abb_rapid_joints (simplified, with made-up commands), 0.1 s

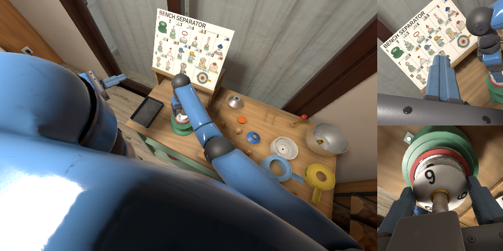R joints -51 44 52 1 -97 6, 455 251 153, -1 0 -100, 71 -71 -1, 77. L joints 82 5 142 93 -107 103, 323 410 453, 92 -33 -21, -39 -63 -67, 0. Torso joints 687. Base. Camera 86 28 852, 40 20 -90, 45 -89 0
T_ROB_R: MoveAbsJ [-50.9,44.4,51.9,0.8,-96.7,6.1], v10, fine, tool0;
T_ROB_R: g_MoveTo 77.2;
T_ROB_L: MoveAbsJ [82.0,5.2,142.3,93.3,-106.8,103.0], v10, fine, tool0;
T_ROB_L: g_MoveTo 0.0;
Set_torso [687.3];
Set_base [0.0,0.0,0.0];

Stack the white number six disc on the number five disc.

T_ROB_R: MoveAbsJ [-50.9,44.5,49.8,0.7,-94.6,6.1], v100, fine, tool0;
T_ROB_R: g_MoveTo 92.2;
T_ROB_L: g_MoveTo 0.2;
Set_base [0.0,0.1,0.0];
